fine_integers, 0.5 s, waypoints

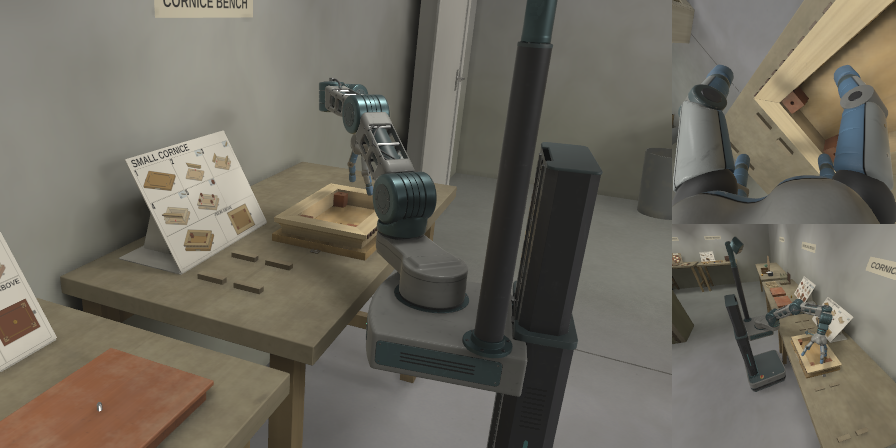R 297 -605 152, -32 -26 -91, 94 -19 -28, 160, tips 0 -93 157, 92 0 158, 0 93 158, -93 0 158. Base. Camera -10 1177 642, 22 -91 -34, -97 -26 5
29656,-60470,15161,-23170,-19945,6653,16040,0,-9300,15723,9234,0,15764,0,9252,15767,-9272,0,15756,0,0,0

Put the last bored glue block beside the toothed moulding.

29867,-55867,16823,-23294,-20262,5118,16040,0,-9317,15718,9311,0,15759,0,9325,15758,-9346,0,15752,4,0,2
